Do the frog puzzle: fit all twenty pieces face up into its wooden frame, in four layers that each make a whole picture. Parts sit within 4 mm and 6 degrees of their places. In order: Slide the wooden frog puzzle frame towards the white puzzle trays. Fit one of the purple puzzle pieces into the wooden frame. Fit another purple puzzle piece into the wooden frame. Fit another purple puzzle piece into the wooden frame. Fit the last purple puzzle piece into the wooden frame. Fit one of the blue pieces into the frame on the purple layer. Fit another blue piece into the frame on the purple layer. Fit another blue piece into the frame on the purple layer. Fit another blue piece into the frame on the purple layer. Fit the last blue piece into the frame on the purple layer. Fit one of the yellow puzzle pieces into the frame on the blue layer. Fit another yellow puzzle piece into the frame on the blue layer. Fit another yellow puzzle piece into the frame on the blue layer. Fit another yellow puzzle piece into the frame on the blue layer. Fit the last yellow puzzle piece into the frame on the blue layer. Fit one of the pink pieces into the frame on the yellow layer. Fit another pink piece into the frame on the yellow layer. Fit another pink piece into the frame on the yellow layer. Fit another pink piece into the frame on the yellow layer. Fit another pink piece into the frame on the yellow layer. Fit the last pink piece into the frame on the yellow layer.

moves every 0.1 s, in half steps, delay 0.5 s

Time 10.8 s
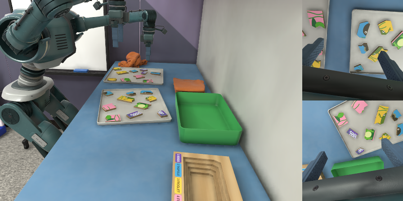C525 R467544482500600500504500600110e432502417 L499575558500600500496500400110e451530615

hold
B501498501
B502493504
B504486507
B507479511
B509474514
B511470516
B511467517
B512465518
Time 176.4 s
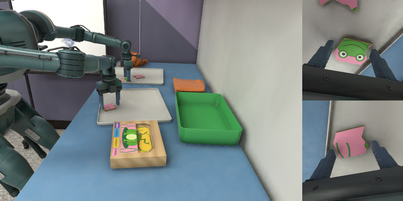C525 R452623494499600500582500558072e437550423 L464623600500600500534500406074e390551596

R500500500500500500484 L500500500500500500483
hold
hold
hold
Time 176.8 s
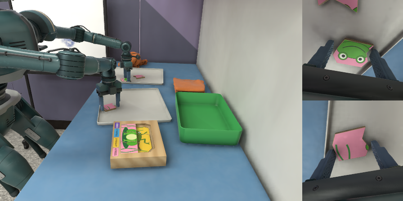C525 R452624494500600500581500558072e436550423 L464624600500600501534500406074e391552596

L500500500500500500497
hold
hold
hold
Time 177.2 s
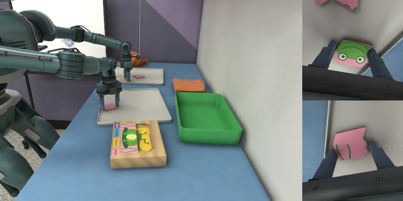C525 R452624494500600500581500558065e436550423 L464624600500600501534500406058e391552596

hold
hold
L502500499
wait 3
L499500498500500500519
hold
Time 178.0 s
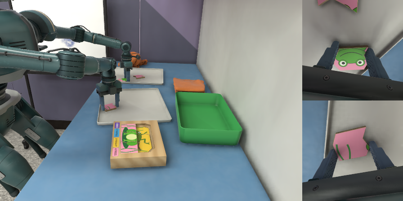C525 R452624494500600500581500558065e436550423 L464624600500600501534500406055e391552596

hold
hold
L500494500
L500486500
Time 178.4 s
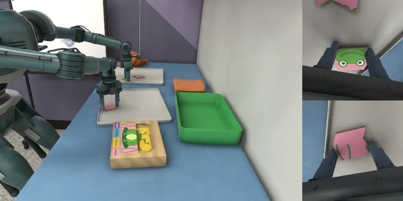C525 R452624494500600500581500558065e436550423 L464624600500600501534500406060e391552596

L501476502
L501470502
L500474500
hold
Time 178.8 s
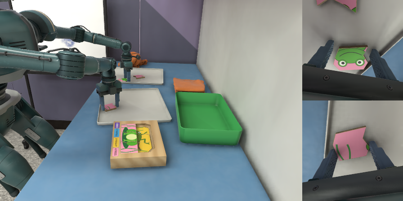C525 R452624494500600500581500558065e436550423 L464623600500600501534500406074e391552596

L500498500
L500500500
hold
L494502500500488500500
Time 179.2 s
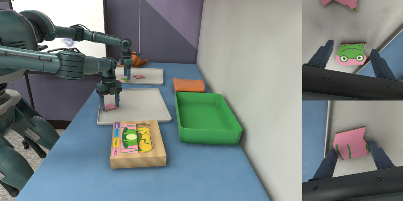C525 R452624494500600500581500558065e436550423 L464618600500600500534500406074e390550596

L484506497500464500500
L482510495500454500500
L486510496500464500500
L492512501500480500500
L496514499
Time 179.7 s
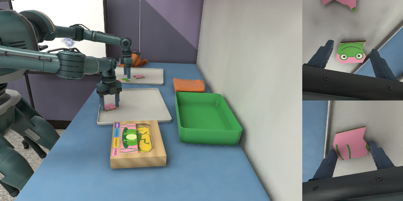C525 R452624494500600500581500558065e436550423 L464618600500600500535500406074e389550596

L500516500
L502516499
L500514500
hold
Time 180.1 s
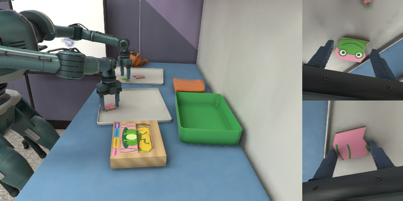C525 R452624494500600500581500558065e436550423 L461619599500600501559500419074e387549597

L500504500500500500483
hold
hold
hold
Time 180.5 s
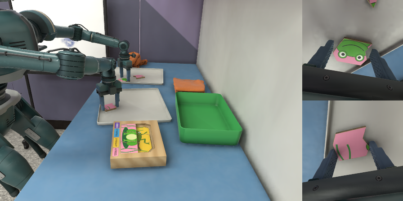C525 R452624494500600500581500558065e436550423 L460623599500600500560500420074e387550597

L500500500500500500497
hold
hold
hold
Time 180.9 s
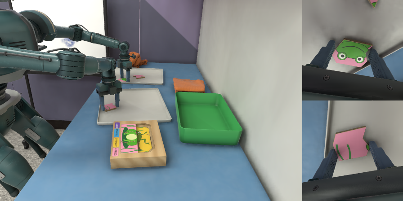C525 R452624494500600500581500558065e436550423 L460624599500600501560500420062e388550597

L500500500500500500517
hold
hold
hold
L500494500
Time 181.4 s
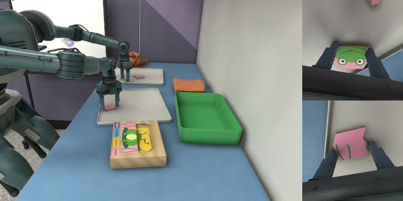C525 R452624494500600500581500558065e436550423 L460624599500600501560500420057e388550597

L500484500
L500476500
L500470500
L500474500
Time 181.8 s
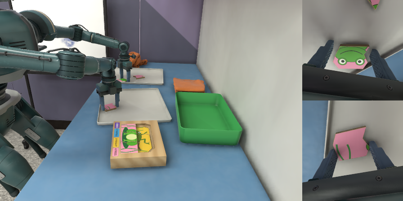C525 R452624494500600500581500558065e436550423 L460624599500600501560500420074e388550597

hold
hold
hold
L497498497500488500500
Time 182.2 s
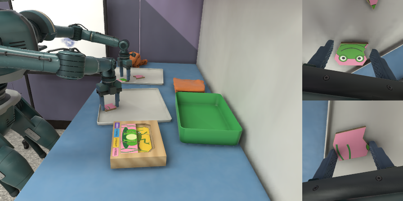C525 R452624494500600500581500558065e436550423 L460619599500600501560500420074e387549597

L491496492500476500500
L487496487500456500500
L484498482500440500500
L481500481500434500500
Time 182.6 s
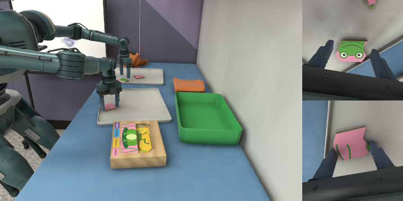C525 R452624494500600500581500558065e436550423 L460617599500600501560500420074e387549598

L481502481500434500500
L484504484500448500500
L490506489500466500500
L494504496498482501500
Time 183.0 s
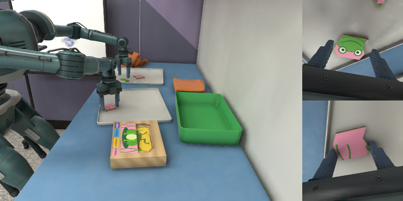C525 R452624494500600500581500558065e436550423 L458617596500600501581500441074e384547598

hold
hold
hold
L499514498
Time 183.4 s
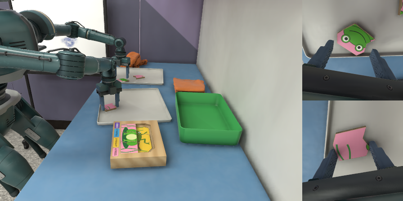C525 R452624494500600500581500558065e436550423 L455618593500600501597500475074e382546599

L501526497
L501528497
L500522500
L500514500
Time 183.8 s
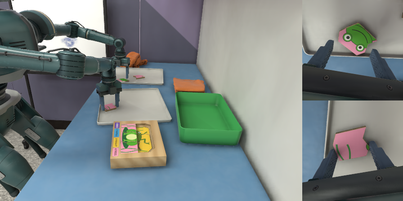C525 R452624494500600500581500558065e436550423 L455618593500600500597500478074e382546599

L500506500
L500502500
L500500500500502500483
hold
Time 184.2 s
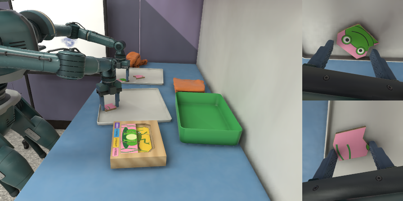C525 R452624494500600500581500558065e436550423 L455623593500600500597500478074e383548599

hold
hold
hold
hold
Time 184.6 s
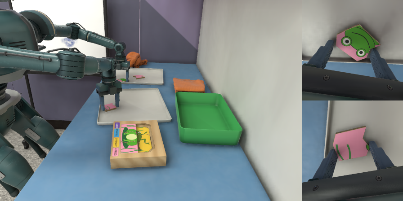C525 R452624494500600500581500558065e436550423 L455624593500600500597500477073e383548599

R500490500 L501492502502500499490
R500480500 L501482502
R499470492500506500500 L498468494
R497464478500516500500 L500460481500506500500
R492462456500530500500 L505460458500530500500
R489466439500544500500 L511466436499556498500
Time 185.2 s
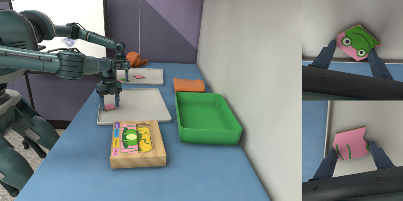C525 R452624494500600500581500558065e436550423 L455624593500600500597500477065e383548599

R486472423500554500500 L515474409499578498500e525504494
R486474416500558500500 L515480390500590500500e538516488
R484478413501560502500 L517484383502594499500e549524482
R484480413501562502500 L516488381502594499500e554526478
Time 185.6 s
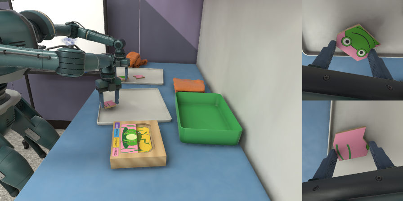C525 R452617491500600500586500551065e438546417 L455617590500600501596500473065e382546599

R484484413498562501500 L516488381501594497500
R486486412498562501500 L516486381501596497500
R486488410501564502500 L516486381502596499500
R484490411501564502500 L518488381502594499500
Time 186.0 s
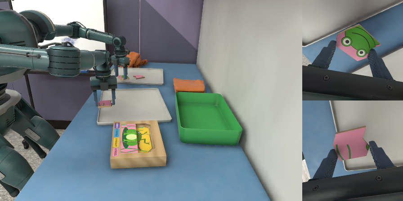C525 R449611475500600501599499515065e438541399 L458611570501600500565499424065e389549597

R484492411498562501500 L516490381502594499500
R484494411498562501500 L516490381502596499500
R486496410500564500500 L516490381504596499500
R486500410500562500500e440490425 L516494381503594497500
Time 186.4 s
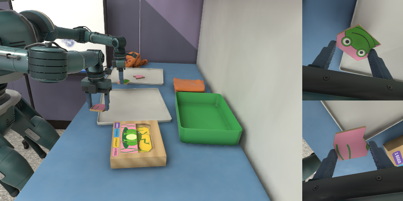C525 R445608456500600500595500469065e433539380 L462609545503600500501500400065e403555589

R485504414498558501500e442492432 L516496381504594499500
R486506423498554501500 L516496381504594499500
R487512435500546500500 L516496381504596499500
R490516449500536500500 L516498381504596499500e551486404
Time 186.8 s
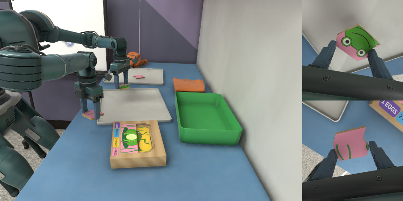C525 R442606437500600501571500430065e423538362 L465607519503600500436502423065e419559576

R494516468500522500500 L516502381504596499500e545482397
R499516484498512501500 L517506383504594499500
R500510494 L515510392504586499500
L512514408504574499500
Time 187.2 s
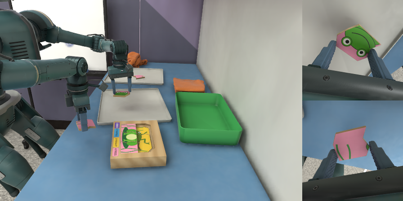C525 R439607420500600500536500407065e411538349 L469606494504600501402504482065e433559557

L508518434501554497500
L504522461501532497500
L503514482500514500500
hold
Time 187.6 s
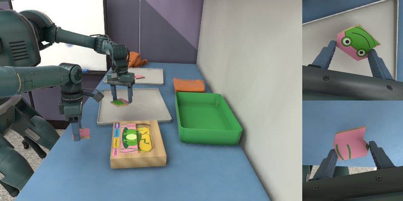C525 R438610414500600500522500402065e407539347 L472606469505600501413504549065e440556534

R500500500 L501500502
L499500503500500500500
B501499499
L500500500 B508496496
